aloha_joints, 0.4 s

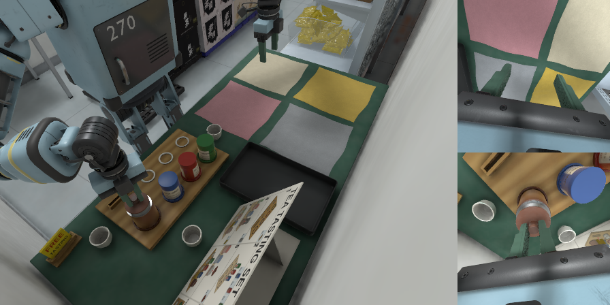R joints 30 55 -28 118 57 -101 59, 371 -348 138, 8 -3 -100, 34 94 0, 18. L joints 73 63 -70 125 76 -93 64, 366 288 215, 9 1 -100, -8 100 1, 75. Torso joints 520. Base. Camera 777 -453 729, -40 48 -78, 80 60 -4
[1.273, 1.098, -1.216, 2.183, 1.320, -1.627, 1.120, 0.68, 0.522, 0.965, -0.493, 2.064, 0.994, -1.763, 1.036, 0.16, 0.520, 0.000, 0.000, 0.000]

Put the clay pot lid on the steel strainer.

[1.273, 1.098, -1.216, 2.183, 1.320, -1.627, 1.120, 0.68, 0.522, 0.962, -0.495, 2.060, 0.989, -1.760, 1.035, 0.13, 0.520, 0.000, 0.000, 0.000]
